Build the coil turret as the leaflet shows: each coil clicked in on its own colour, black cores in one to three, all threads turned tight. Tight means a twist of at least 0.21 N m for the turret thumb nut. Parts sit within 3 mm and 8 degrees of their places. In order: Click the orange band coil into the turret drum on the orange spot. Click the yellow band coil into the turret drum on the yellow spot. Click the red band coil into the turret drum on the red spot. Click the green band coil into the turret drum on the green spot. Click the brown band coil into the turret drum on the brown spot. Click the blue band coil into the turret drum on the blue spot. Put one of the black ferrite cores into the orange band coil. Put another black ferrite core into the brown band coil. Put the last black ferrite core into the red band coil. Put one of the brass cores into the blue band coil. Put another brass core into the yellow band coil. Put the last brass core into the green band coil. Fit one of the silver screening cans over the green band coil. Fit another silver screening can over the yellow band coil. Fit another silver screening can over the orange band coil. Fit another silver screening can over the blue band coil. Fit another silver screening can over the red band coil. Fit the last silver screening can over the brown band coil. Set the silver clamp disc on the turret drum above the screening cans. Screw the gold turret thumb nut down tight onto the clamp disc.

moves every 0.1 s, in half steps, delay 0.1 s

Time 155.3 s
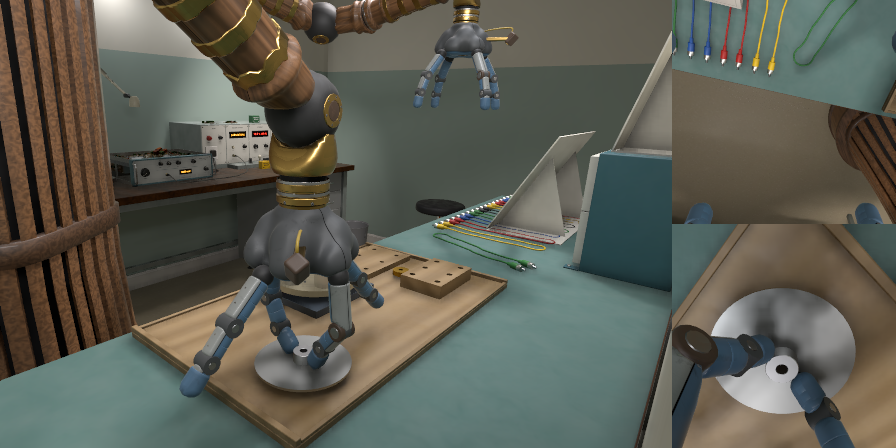C515 R493573374500600500428500569024t500477679i646500657m500521679r356500659e439442308 L577499538500600500531500405195t500610679i610500679m500390679r390500679e488447591

R497500500t500502499m500498499
Rt500508497i496500504m500495497r501500500
Rt500513495i493500506m500490494r505500504
Ri493500506m500488493r508500507
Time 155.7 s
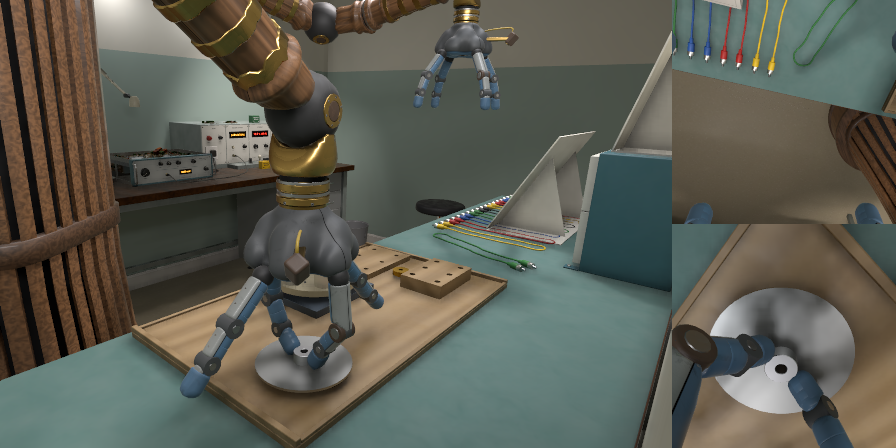C515 R493574373500600500428500569022t500477678i645500658m500519678r358500661e439442308 L577499538500600500531500405195t500610679i610500679m500390679r390500679e488447591

R498498501i492500506m500487492r507500506
R498492501i492500506r506500504
R498482501i492500506r505500504
R498468504500498500500i492500505m499487493r503500502
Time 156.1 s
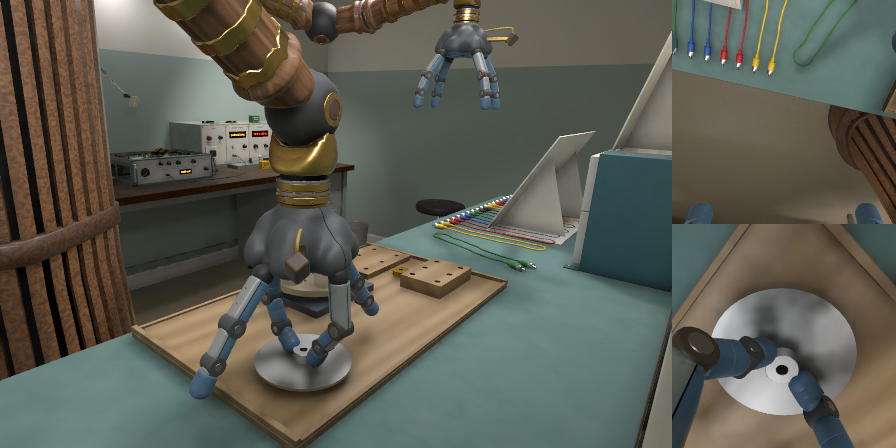C515 R493573373500600500428500569020t500478678i635500666m501518678r369500670e439441308 L577499538500600500531500405195t500610679i610500679m500390679r390500679e488447591

R497454510500494500500i492500505
R499438528500486500500i492500505
R500430546500478500500i492500505m498488494r501500501
R498438560500470500500t500510495i492500504r502500501
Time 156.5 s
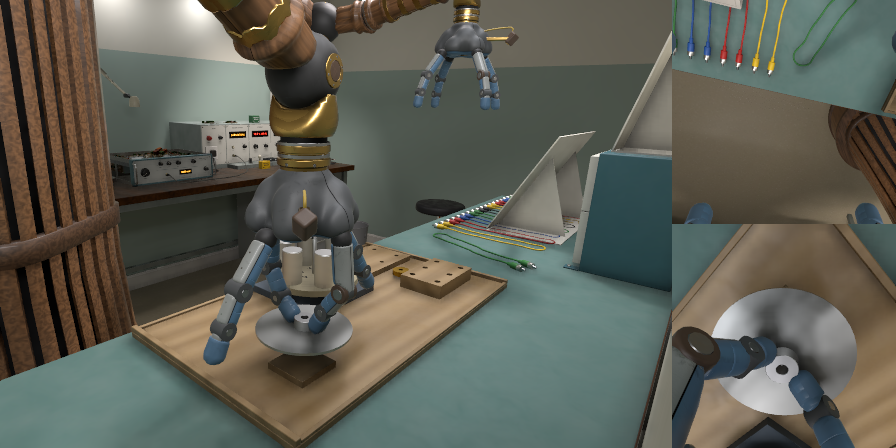C515 R493562378501600500422501563020t500478678i626500672m501518678r370500671e440435307 L577499538500600500531500405195t500610679i610500679m500390679r390500679e488447591

R499448567501466502500
R499456570501466502500m499487493r500499500
R499462570500466500500t500509495i496500502r496500498
R499470567500466500500
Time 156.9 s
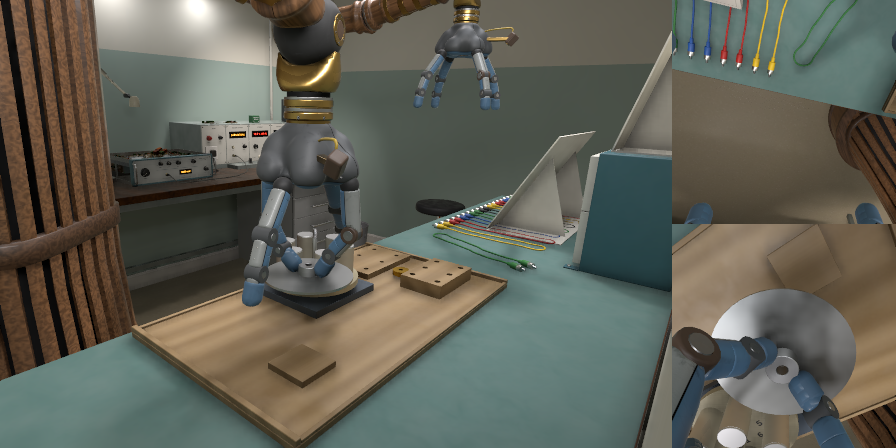C515 R493551392500600500409500542020t500479678i619500676m500519678r376500674e450427311 L577499538500600500531500405195t500610679i610500679m500390679r390500679e488447591

R499472567500466500500
R500474568500466500500
R499478570500466500500i499500500r501500501
R499480567501466502500
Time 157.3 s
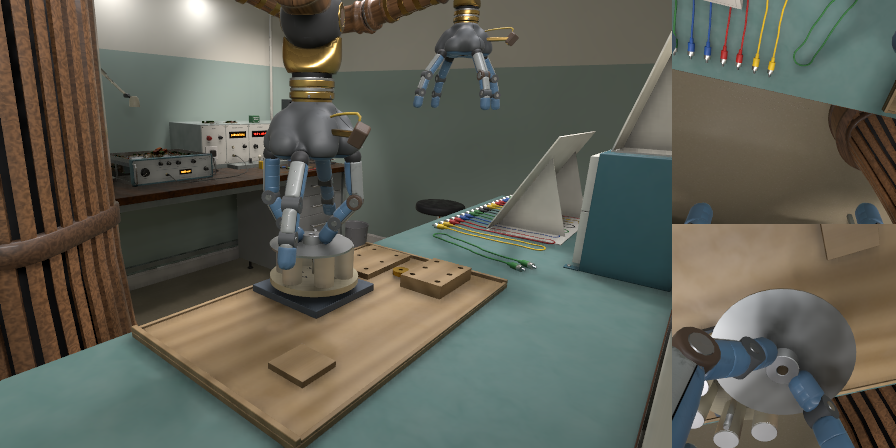C515 R493545407500600500401501516020t500479678i616500677m501519678r371500671e462424319 L577499538500600500531500405195t500610679i610500679m500390679r390500679e488447591

R499482567501466502500
R499484567500466500500r499500499
R498488565502466499500e553490555
R498494560502470499500e546498553
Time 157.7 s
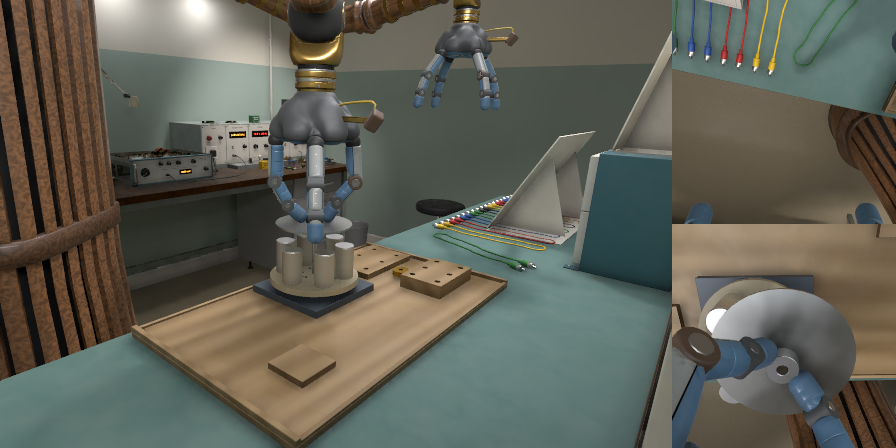C515 R493542422500600500401500490020t500479678i615500677m501519678r373500672e475423330 L577499538500600500531500405195t500610679i610500679m500390679r390500679e488447591

R498500550500474500500m498487493r503500501e538504546
R499506534500482500500r505500503
R499510518502490499500
Rr506500503
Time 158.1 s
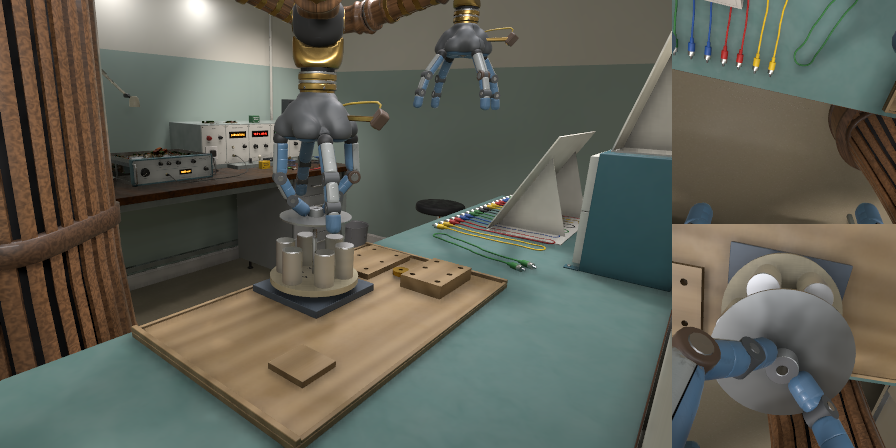C515 R494543432500600500404500473020t500479678i615500677m500519678r375500673e483422340 L577499538500600500531500405195t500610679i610500679m500390679r390500679e488447591

Rr503500502
hold
Rr502500501
Rr500500499
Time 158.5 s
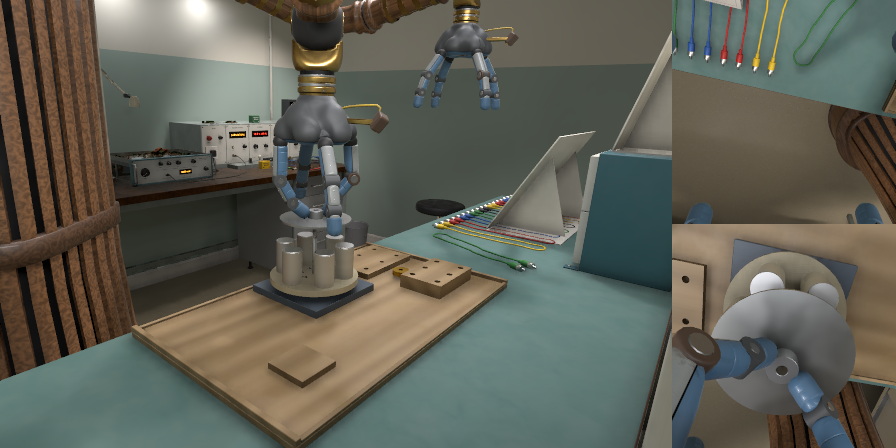C515 R494543432500600501404500472020t500479678i615500677m500519678r378500675e483423340 L577499538500600500531500405195t500610679i610500679m500390679r390500679e488447591

hold
Rr501500500
Rm499486493r504500502
hold
hold
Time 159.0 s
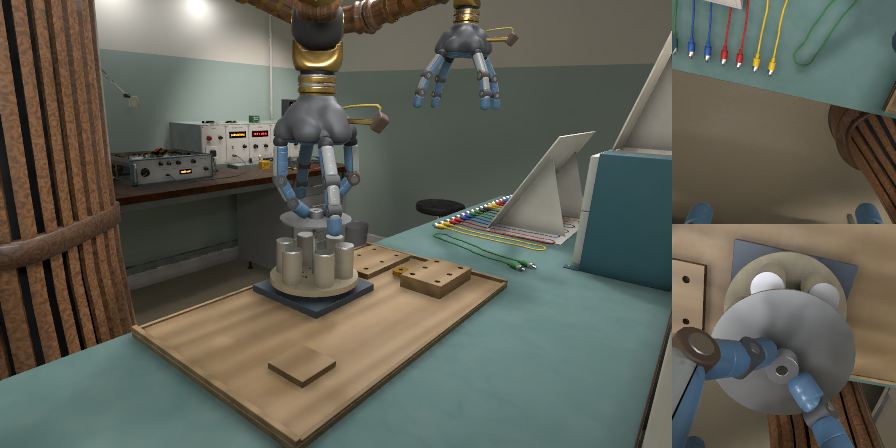C515 R494543432500600501404500472020t500479678i615500677m500519678r380500675e483423340 L577499538500600500531500405195t500610679i610500679m500390679r390500679e488447591

R496508495
R496518495
R498520497
R497520500
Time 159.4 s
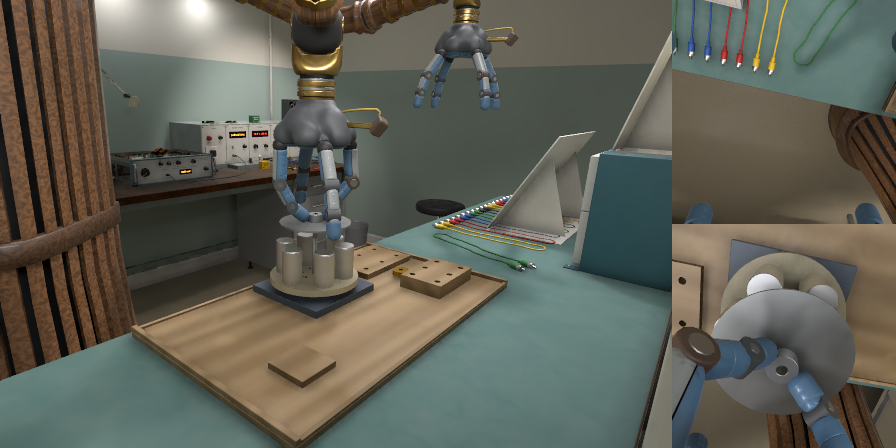C515 R493545431500600501404500472020t500479678i615500677m500519678r383500677e483425340 L577499538500600500531500405195t500610679i610500679m500390679r390500679e488447591

R497522500
R497522500
R496522498
R498520497
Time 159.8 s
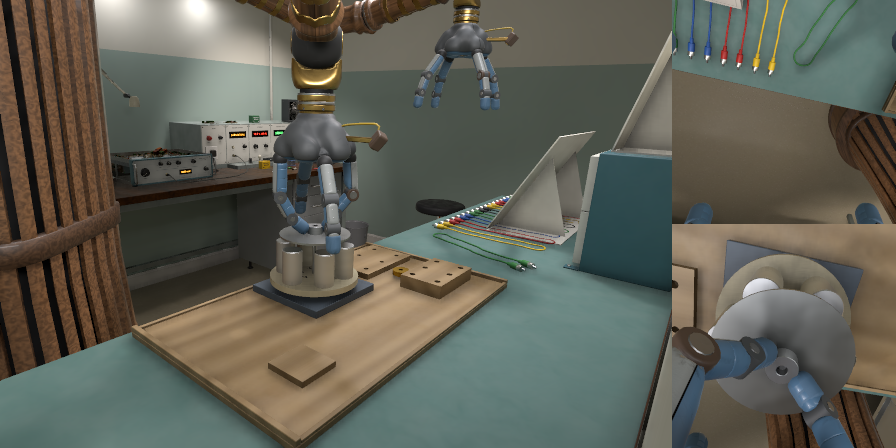C515 R493550431500600501404500472020t500479678i615500677m500519678r383500677e483429341 L577499538500600500531500405195t500610679i610500679m500390679r390500679e488447591

R499512498
hold
hold
Rt500507497m500490495r501500500
R497498500t500502499m500496498
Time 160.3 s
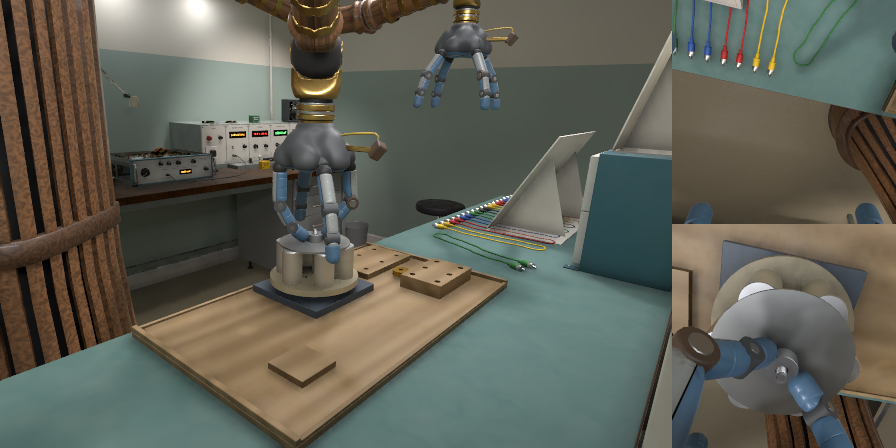C515 R493553431500600501404500472020t500479678i615500677m500519678r383500677e483431341 L577499538500600500531500405195t500610679i610500679m500390679r390500679e488447591

R497494500t500499500m500501500r499500500
R499488498t500499500m500501500r499500500
R500476500500498500500t500498500m500502500
R503466500t500498500m500502500
R513460507500494500500t500494500i510500495m500508500r491500495
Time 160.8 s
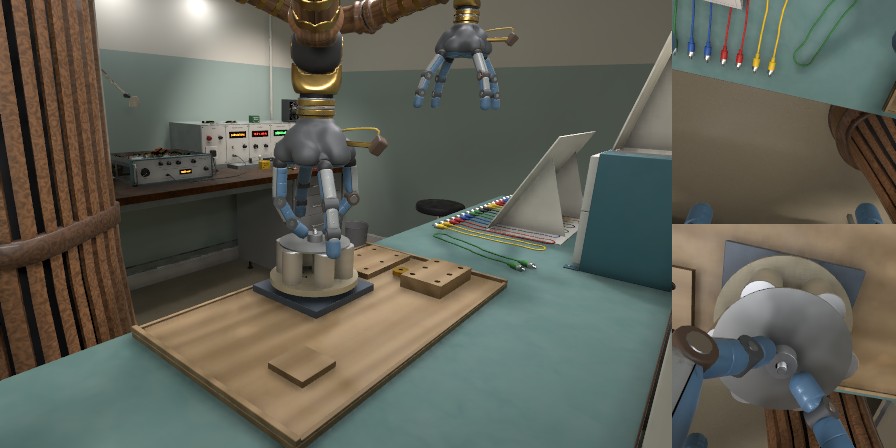C515 R494551431500600501404500472023t500477678i615500677m500520678r383500677e483429341 L577499538500600500531500405195t500610679i610500679m500390679r390500679e488447591

R529460518500490500500t500489500i519500489m500513500r484500490
R552474528500484500500t500489500i520500488m500513500r483500490
R568496536498480501500i519500487r484500489
R575514541500476500500i514500490r487500490
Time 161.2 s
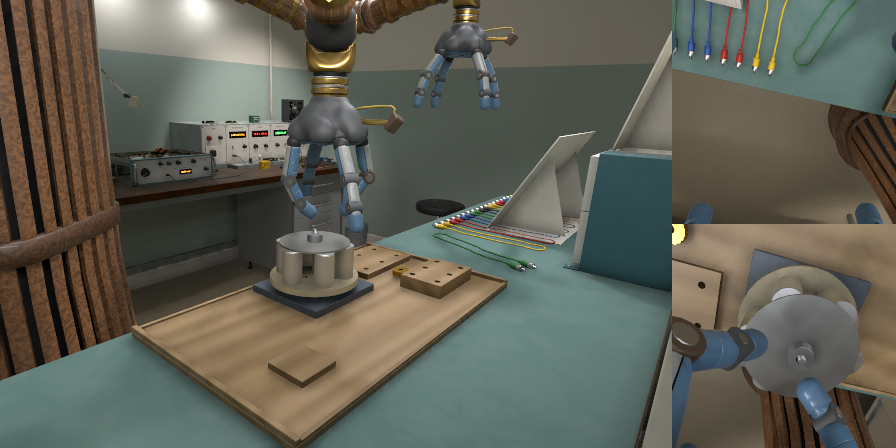C515 R501543435500600501407500464044t500467679i630500669m500531678r370500669e486423344 L577499538500600500531500405195t500610679i610500679m500390679r390500679e488447591

R576526542500476500500i510500493r489500491e534516560
R576536539502476499500i506500496e532524564
R572544537502478499500
R567552534500478497500r498500499
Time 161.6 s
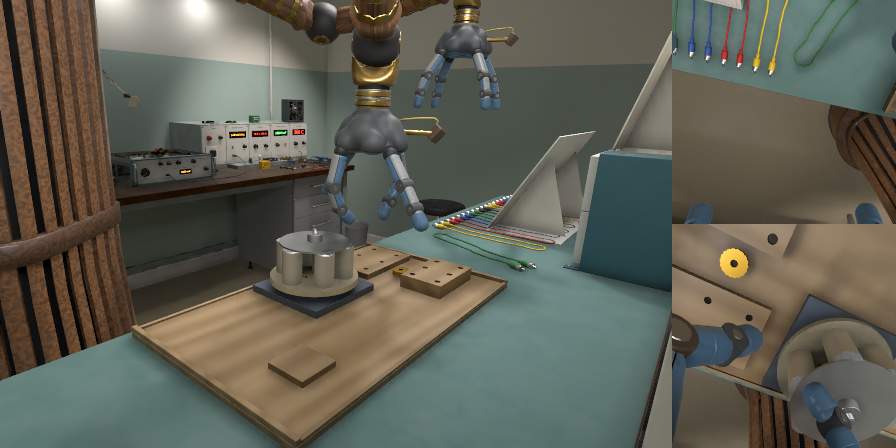C515 R518549444499600500415499448051t500464679i646500658m500535679r356500659e494425358 L577499538500600500531500405195t500610679i610500679m500390679r390500679e488447591

R560558532500480497500i501500499
R547560524500486497500
R532556515500490497500e506542541
R515542506e502530526
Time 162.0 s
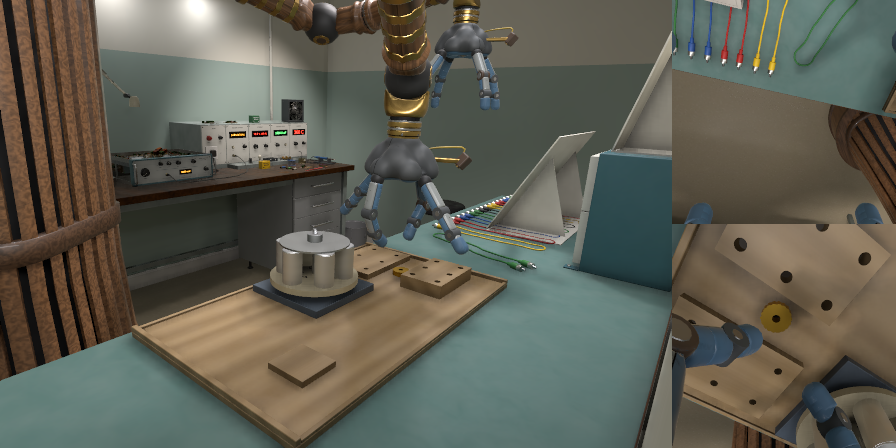C515 R531560451498600500423499437051t500464679i644500659m500535679r354500657e498435370 L577499538500600500531500405195t500610679i610500679m500390679r390500679e488447592

R503526500502498496500e500522513
R496512498
hold
R498498497500500500500
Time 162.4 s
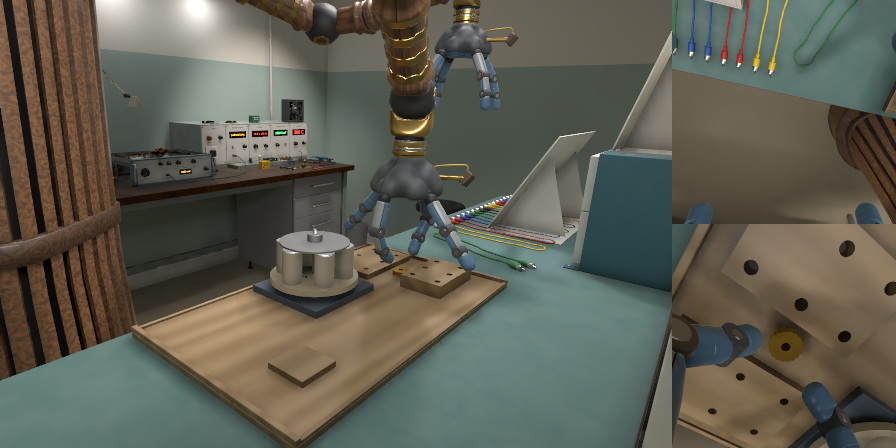C515 R534568453500600500425500434051t500464679i644500659m500535679r354500658e498439373 L577499538500600500531500405195t500610679i610500679m500390679r390500679e488447592

hold
hold
R500518497t500502500m500498500
R502536496t500504500m500496500
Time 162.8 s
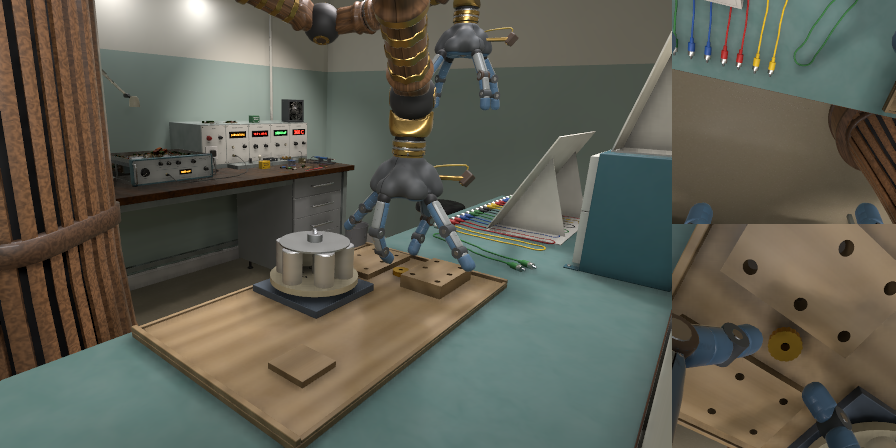C515 R534568453500600500425500434051t500464679i644500659m500535679r354500658e498439373 L577499538500600500531500405195t500610679i610500679m500390679r390500679e488447592

R500538497t500504500m500496500
R499528498t500504500m500496500
R499516498t500504500m500496500
Rt500504500m500496500
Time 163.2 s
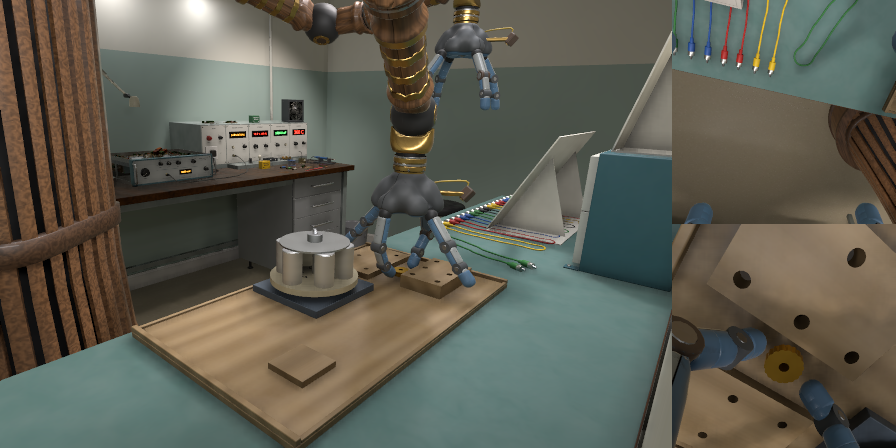C515 R535576453499600500425500434043t500468679i644500659m500531679r354500658e497445375 L577499538500600500531500405195t500610679i610500679m500390679r390500679e488447592

Rt500504500m500495500
Rt500504500m500495500
Rt500504500m500495500
Rt500504500m500495500
